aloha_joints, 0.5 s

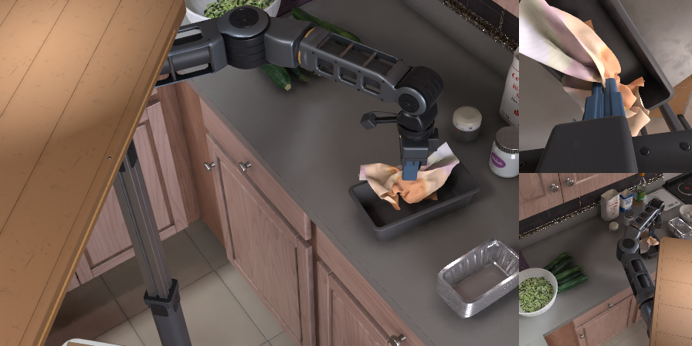R joints 55 92 91 59 88 90 148, 398 -694 129, 0 1 -100, -99 -15 0, 3. Torso joints 377. Camera -690 -710 1370, 63 19 -75, 21 -98 -7
[0.959, 1.599, 1.591, 1.025, 1.533, 1.575, 2.584, 0.03, 0.377]

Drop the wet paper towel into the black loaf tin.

[0.961, 1.506, 1.642, 1.020, 1.587, 1.479, 2.590, 0.05, 0.377]
